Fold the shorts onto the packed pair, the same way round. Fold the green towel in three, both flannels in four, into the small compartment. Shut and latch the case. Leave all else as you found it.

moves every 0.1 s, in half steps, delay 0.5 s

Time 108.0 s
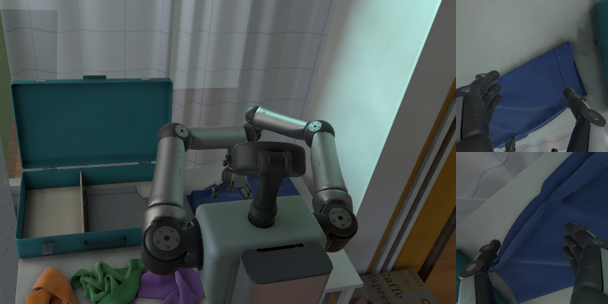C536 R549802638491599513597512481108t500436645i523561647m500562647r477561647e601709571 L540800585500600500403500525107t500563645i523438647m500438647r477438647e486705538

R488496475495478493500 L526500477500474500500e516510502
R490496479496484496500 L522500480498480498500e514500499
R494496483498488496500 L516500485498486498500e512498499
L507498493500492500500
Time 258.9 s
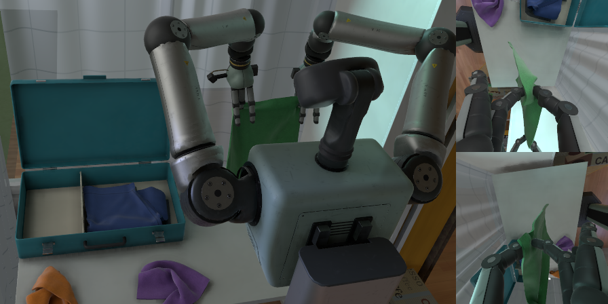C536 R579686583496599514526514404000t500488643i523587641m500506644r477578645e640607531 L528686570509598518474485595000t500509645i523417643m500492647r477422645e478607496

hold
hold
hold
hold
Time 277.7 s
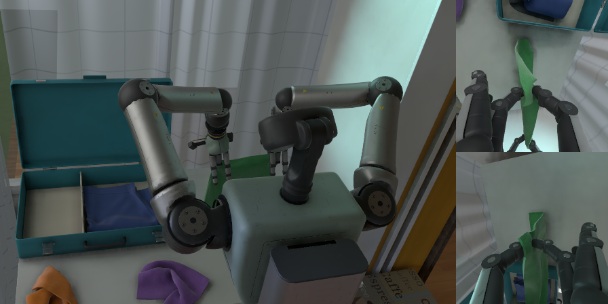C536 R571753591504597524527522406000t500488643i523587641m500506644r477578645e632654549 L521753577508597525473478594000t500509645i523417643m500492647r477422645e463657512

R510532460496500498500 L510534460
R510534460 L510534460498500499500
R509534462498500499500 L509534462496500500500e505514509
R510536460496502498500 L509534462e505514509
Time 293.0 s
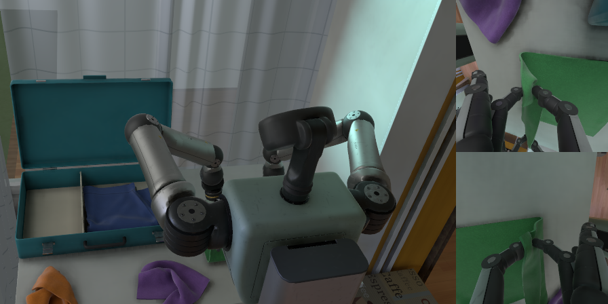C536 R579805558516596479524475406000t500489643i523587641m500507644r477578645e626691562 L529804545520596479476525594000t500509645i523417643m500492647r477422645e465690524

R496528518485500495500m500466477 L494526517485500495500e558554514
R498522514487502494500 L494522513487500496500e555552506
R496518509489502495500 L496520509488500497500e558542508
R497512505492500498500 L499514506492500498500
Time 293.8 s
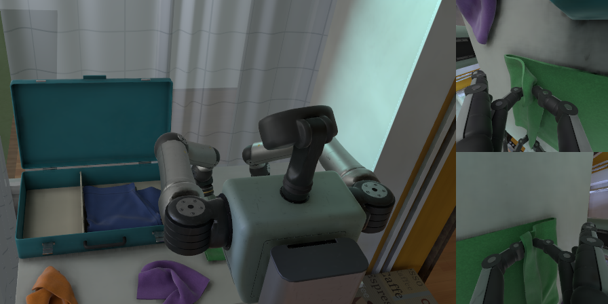C536 R576818570524584451519447417000t500489643i523587641m500507645r477578645e599708561 L525818557527584452481553583000t500509645i523417643m500492648r477422645e485708530

R498500499498500499500 L499502497
R502500496 L499500497
hold
hold
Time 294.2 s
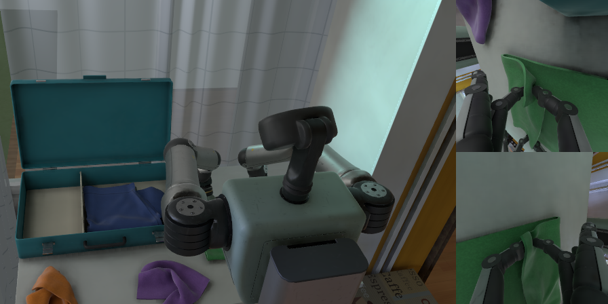C536 R575820571524582448519444419000t500489643i523587641m500507645r477578645e592713559 L525820558527582449483556581000t500508645i523417643m500492648r477422645e492712531

hold
hold
hold
R503496495 L498498495498500499500
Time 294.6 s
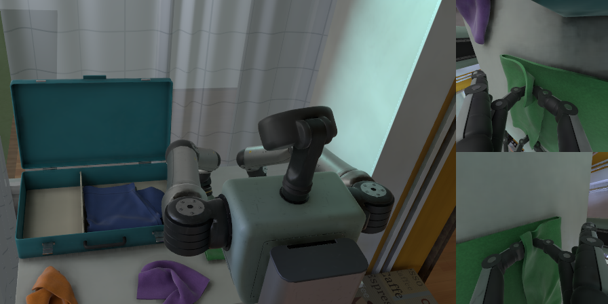C536 R575820572525581447518443420000t500489643i523587641m500507645r477578645e589715557 L525820558528581449483557580000t500508645i523417643m500492648r477422645e493713531

hold
R503498495
hold
L500498496
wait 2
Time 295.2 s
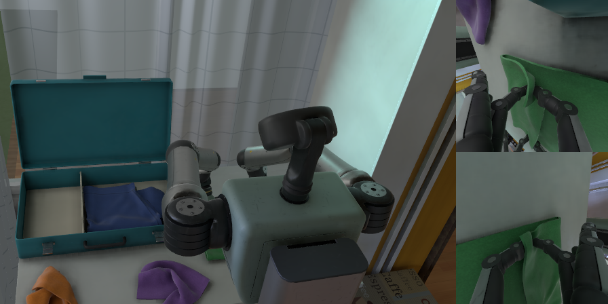C536 R575820572525581448518443420000t500489643i523587641m500507645r477578645e589714558 L525820558528581448483557580000t500508645i523417643m500492648r477422645e493713531

hold
hold
hold
hold
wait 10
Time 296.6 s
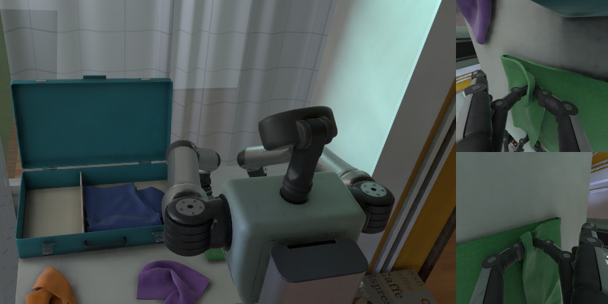C536 R575820572525581447518443420000t500489643i523587641m500507645r477578645e590714558 L525820558528581448483557580000t500508645i523417643m500492648r477422645e493713531

hold
hold
hold
hold
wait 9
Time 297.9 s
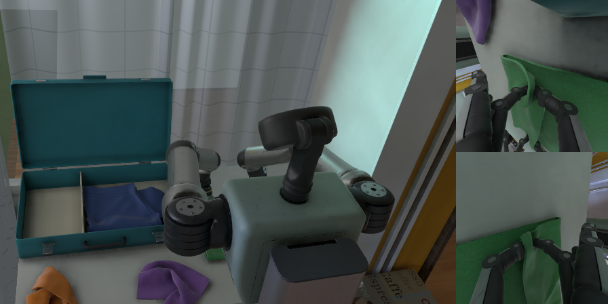C536 R575820572525581447518443420000t500489643i523587641m500507645r477578645e590714558 L525820558528581448483557580000t500508645i523417643m500492648r477422645e493713531

hold
hold
hold
hold
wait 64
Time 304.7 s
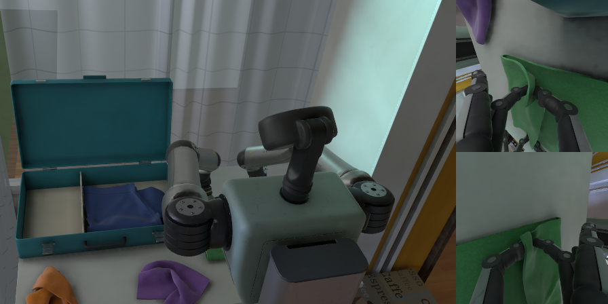C536 R575820572525581447518443420000t500489643i523587641m500507645r477578645e590714558 L525820558528581448483557580000t500508645i523417643m500492648r477422645e493713531

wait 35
R501496498t500520490m500469480 L499498497502500501500t500473483m500542470
R500496500502500501500t500518492m500472483 L500496500t500479489i500493495m500533480r500493496
R500496500t500513495i500504497m500479489r500506497 L499496502502500501500t500494496i500485490m500512493r500482489
R501496498502500501500t500503499i500508494m500494497r500515491 L499496502502500501500t500501500i500480485m500502499
R500496500502500501500t500492502i500514489m500509501r500519489 L497496501504500502500t500505500m500498499r500486491
R500496500504500502500t500495502i500514489m500506502r500516489 L498496499t500502500i500490492m500500498r500490493
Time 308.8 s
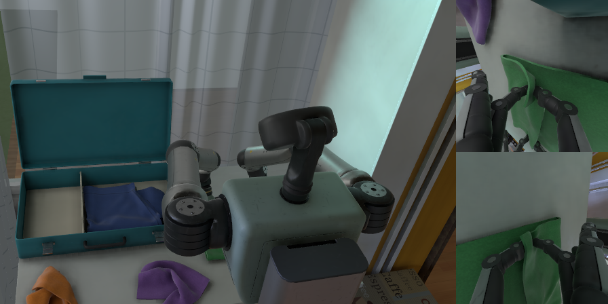C536 R575820572525581447518443420000t500489643i523587641m500507645r477578645e590714558 L525820558528581448483557580000t500508645i523417643m500492648r477422645e493713531

R500494500t500491502m500510502r500512491 L498496499t500506500m500497498r500493494
R500494500t500491501i500507494m500509501 L500496500502500501500t500507500i500499499m500494499r500495496
Ri500506495r500504496 L500496500t500509500m500491500
R498498499503500499500t500499500m500500499r500504496 L498498499502500501500t500502500m500498501
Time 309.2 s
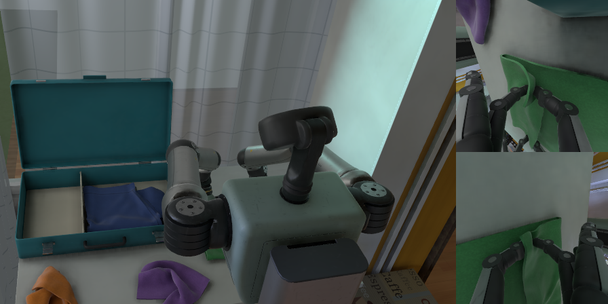C536 R575820572524582448519444420001t500489643i523587641m500508645r477583643e590714558 L525820559527582449483556581001t500509645i523407638m500490648r477409638e493713531

R497494505506500501500t500498500m500501500 L495494506506498501500t500503500m500497501
R497488516512498503500t500495500m500504500r500502498 L494488517512498503500t500504500m500496500
R493482528520498505500t500491500m500509500 L491482529520498505500t500508500m500492500
R489476537523500507500t500489500m500511500 L490476535523498507500t500511500m500489500
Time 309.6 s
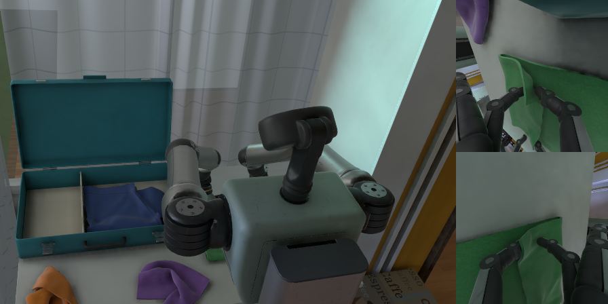C536 R575820573524583450519445419018t500482645i523598634m500517647r477598633e591713558 L525820560527583450482555582009t500514645i523398630m500488646r477399631e493712531

R490468540525500508500t500492500m500508500r500502498 L488466539525498508500t500511500m500489500
R489464537525498508500r500503497 L489464537525498508500
R490460535525498508500 L489460537525498508500
R490460535525498508500 L490458535523498507500
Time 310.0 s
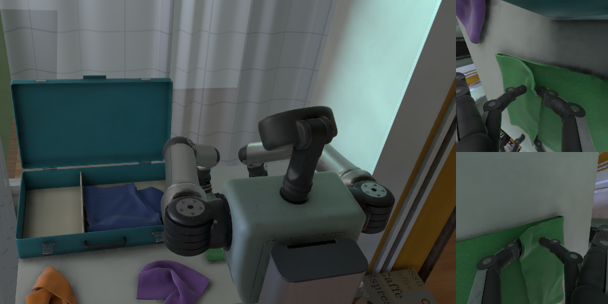C536 R574819576523585453520449416024t500478645i523602630m500520647r477598633e593711559 L524819562526585454481551584019t500519645i523397629m500483647r477398629e491710531

R490464535523500509500r500505496 L491462533523498509500
R488466534523500511500 L490466535523498511500
R490470535523500513500e543488503 L490472535524500516500
R490474535522500515500r500504496 L488474534522500519500
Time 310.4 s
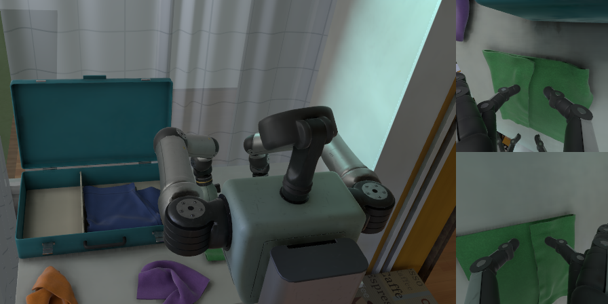C536 R572813585519593470523466409044t500469645i523602629m500530647r477595635e602702562 L521813571522593471478534591041t500530645i523397629m500471647r477398629e483702530

R491480533519500516500r500504497 L490480531517500519500
R490482531519498516500 L489482528516500517500
R493488523515498511500r500504496 L491488520514498513500
R493492514512500508500r500502498 L491492514511498510500
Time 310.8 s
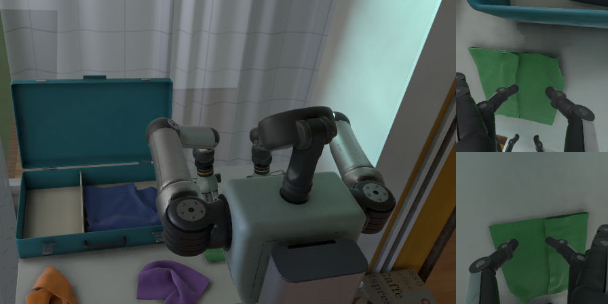C536 R570806593513598487525484405045t500468645i523602629m500530647r477598634e610694563 L519805579516598488475516595045t500532645i523397629m500470647r477398629e478695529

R496494505 L495496506506500505500
R498496499
hold
hold
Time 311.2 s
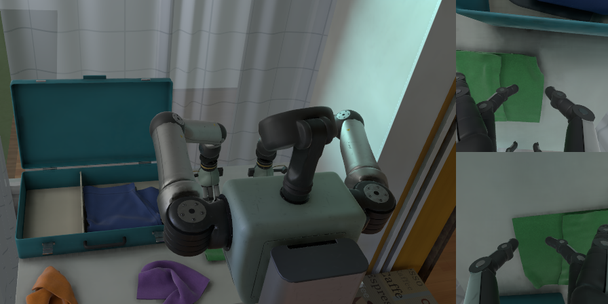C536 R567801601502600502526501404045t500468645i523602629m500530647r477601631e619692563 L517801587503600502474499597045t500532645i523397629m500470646r477398629e481690530

hold
hold
R499500497
hold
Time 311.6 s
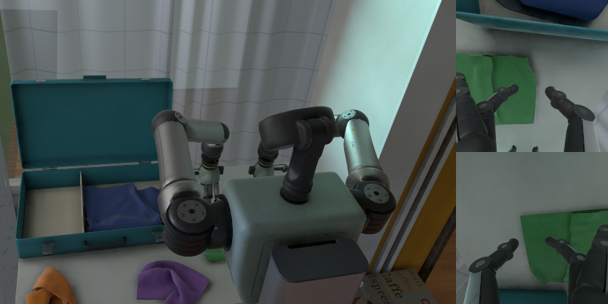C536 R567800603499600507526507404045t500468645i523602629m500530647r477603629e622691563 L516800590498600507474493596045t500532645i523397629m500470646r477398629e482689530

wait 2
Lt500503501i500501501m500498501r500501501
Lt500513503i500508506m500487503r500507506
Lt500525504i500517512m500472503r500518512
Lt500535501i500524515m500467501r500521514
Lt500532498i500522512m500469497r500520511
Lm500480496r500514506
Lt500513496i500507503r500509503
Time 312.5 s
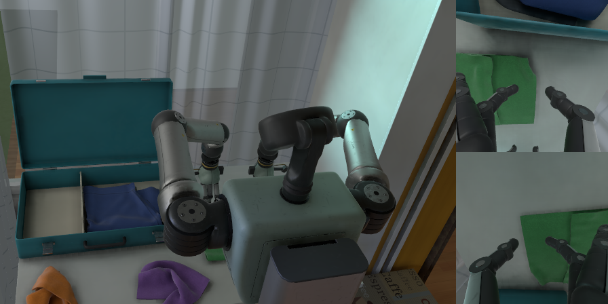C536 R566800603499600507526507404045t500468645i523602629m500530647r477603629e622691563 L516800590498600507474493596045t500532645i523397629m500469647r477398630e482689530

Lt500508497r500504502
Lt500505499r500501501
Rt500498501i500499501m500502501r500498502 Lt500503499m500499500
Rt500487504i500492506m500513503r500492507
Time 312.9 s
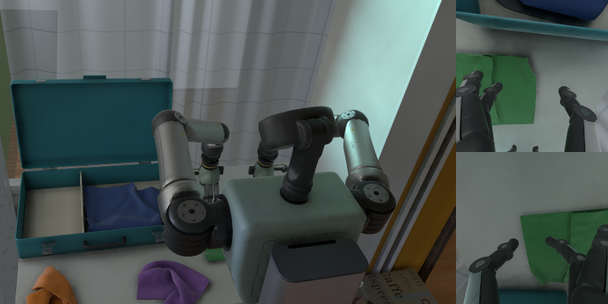C536 R566800603499600507526507404045t500468645i523602629m500530647r477603629e622691563 L516800590498600507474493596108t500562649i523419644m500437649r477417643e482689530

Rt500476504i500483512m500528503r500482513
Rt500465501i500476514m500533500r500475515
Rt500468498i500479512m500531497r500478512
Rm500520496
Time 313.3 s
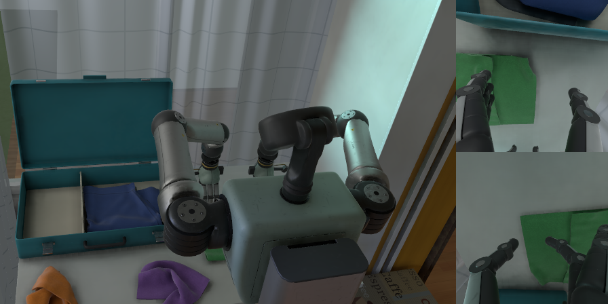C536 R566800603499600507526507404045t500468645i523602629m500530647r477603629e622691563 L516800590498600507474493596126t500575645i523425646m500427646r477426646e482689530

Rt500486496i500493503
Rt500492497i500497501
Rt500496498m500502500
R498498499t500501499i500497500m500496500r500496500 Lt500496500i500504500m500504500r500504500
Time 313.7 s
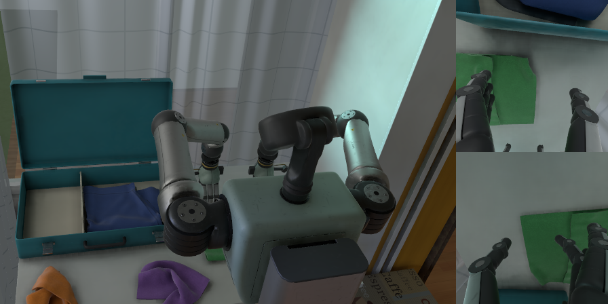C536 R566800603499600507526507404087t500449649i523588640m500554650r477588640e622691563 L516800590498600507474493596126t500575645i523426646m500426646r477426647e482689530

Rt500506499i500493500m500492500r500492500 Lt500493500i500508500m500507500r500507500
R499500497t500509500i500490500m500489500r500490500 L499500497t500490500i500510500m500510500r500510500
R499502497t500511500i500490500m500489500r500490500 Lt500489500i500510500m500510500r500510500
R498502499t500510500i500490500m500489500r500490500 L499502497498500499500t500491500i500510500m500511500r500510500
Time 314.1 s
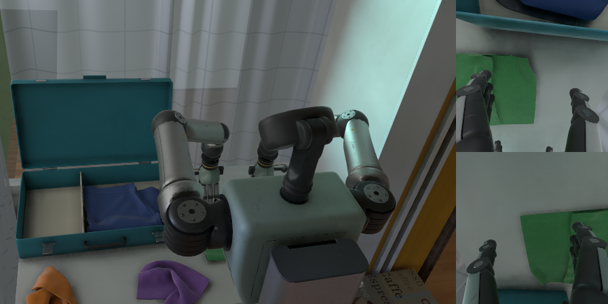C536 R566800603499600507526507404126t500426646i523574647m500573646r477575646e622691563 L516800590498600507474493596126t500576645i523426646m500426646r477426647e482689530

R499502502497500501500t500508500i500489500m500489500r500489500 L499502497t500492500i500511500m500511500r500511500
R499504502t500506500i500489500m500489500r500489500 L499506497498500499500t500494500i500511500m500511500r500511500
R497508501498500499500t500506500i500489500m500489500r500489500 L499508497498500499500t500494500i500512500m500511500r500511500
R496510503496500498500t500506500i500490500m500488500r500489500 L498510495496500500500t500494500i500512500m500511500r500511500
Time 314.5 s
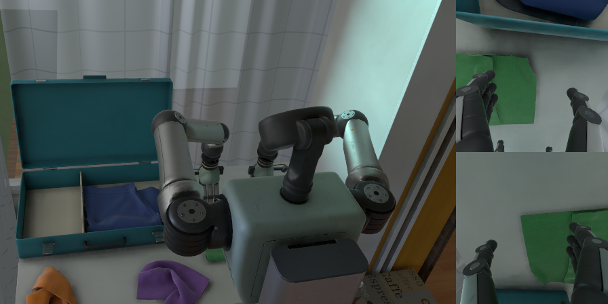C536 R566800604499600507526507404117t500431645i523567647m500566647r477567647e622692563 L516800590498600507474493596119t500569645i523433647m500433647r477433647e482689530

R496510505496500498500t500508499i500489500m500488500r500488500 L498510495t500493500i500512500m500512500r500511500
R495512506496500498500t500508499i500489500m500488500r500488500 L500512496496500498500t500492500i500512500m500512500r500511500e507524503
R496514505496500498500t500509500i500489500m500488500r500488500 L499514497496500498500t500491500i500512500m500512500r500511500e507530503
R497516505495500497500t500510500i500489500m500488500r500488500 L497516496495500497500t500490500i500512500m500512500r500512500e509532504
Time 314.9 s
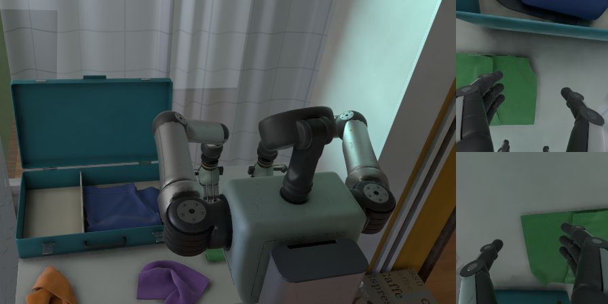C536 R566802604498600505526506404095t500441646i523554647m500553647r477554647e621693563 L516801590499600505474494596096t500559646i523446647m500446647r477446647e483690530

R496516505494500499500t500510500i500488500m500488500r500488500 L497516496495500497500t500490500i500512500m500512500r500512500e512530503
R496516503496500500500t500510500i500488500m500495500r500488500 L497516496496500500500t500490500i500506500m500511500r500512500e517528501
R496516503496500498500t500510500i500494500m500495500r500495500 L500516496496500500500t500490500i500505500m500505500r500506500
R499516502496500498500t500511500i500494500m500496500r500495500 L500516496495500497500t500490500i500504500m500504500r500505500
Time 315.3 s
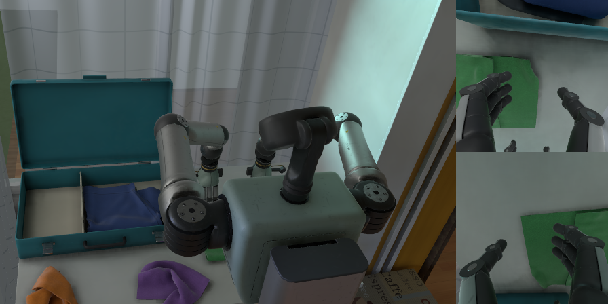C536 R565804606499600503526503404074t500448645i523542647m500539647r477541647e617695563 L516804589499600503474497596076t500553646i523460647m500459647r477459647e484693530

R499516502495500497500t500512500 L497516496495500497500t500489500
R499516502495500497500t500512500 L497516496496500500500t500488499
R497514501496500498500t500507498i500495499m500496499r500495499 L500516496496500500500t500493498i500505499m500504499r500504499
R501514498496500498500t500502500i500499500m500499500r500499500 L500516496496500498500t500498499i500501500m500500499r500500499
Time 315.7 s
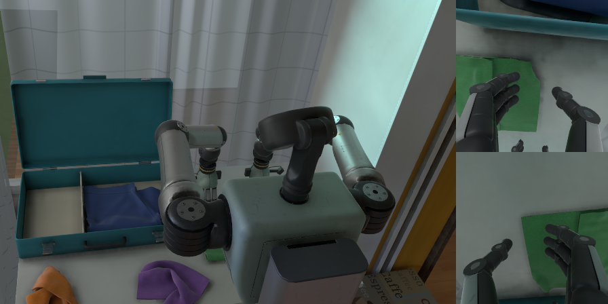C536 R564808607500600499526499403051t500458645i523529647m500526647r477527647e612698563 L515808589500600499474501596052t500543646i523472647m500473647r477472647e485698531

R499514497496500500500t500502500e474532494 L500516496496500498500t500497500m500499500e521534501
R499514497t500505499i500498499m500498499r500499499e478534496 L500516496t500493498i500502499m500502499r500502499e520534501
R502516496498500499500t500513496i500494498m500494498r500495498 L498518495498500499500t500485496i500506498m500507498r500506498
R502514496t500502500i500501500m500501500r500501500 L498516495t500499500i500499500m500499500r500499500
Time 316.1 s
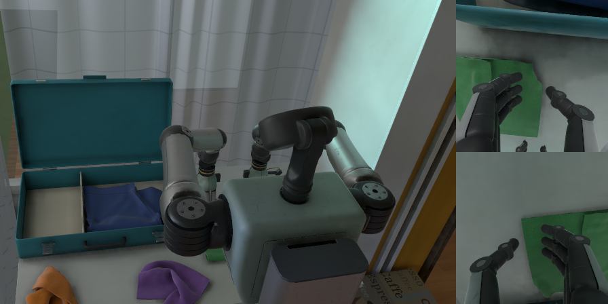C536 R564812608502600495526494404036t500470645i523523647m500523647r477523647e606702563 L515812589501600495474505596037t500531646i523476647m500476647r477477647e489702531

R500514496 L500516496i500497501m500497501r500497501
R500510496 L500512496
R503508495 L500508496
R503506495 L500506496
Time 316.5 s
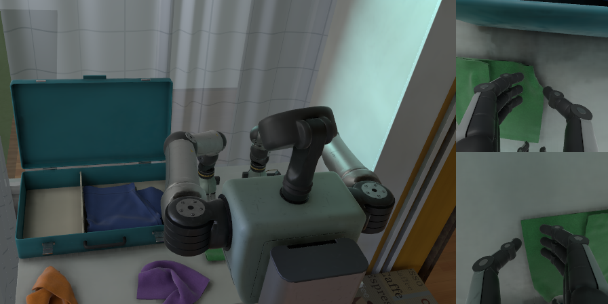C536 R564816609502600492526491404030t500474645i523521647m500521646r477521647e603707562 L515816589502600492474509596032t500526645i523478646m500477646r477477646e491707531

R502504496r500501500 L500504496
L498502495
R500500496 L497502496
R500500496
